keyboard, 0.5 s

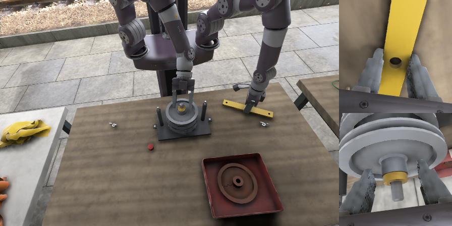R 11 584 460, -10 76 -64, 99 0 -16, 62. L 347 695 516, -1 100 1, 41 0 91, 36. Base. Camera 716, -7 81 59, 100 8 0

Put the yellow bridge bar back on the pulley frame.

R> d3 r52 w34 i1 q2 x32 L> a12 r72 s1 q4 x10
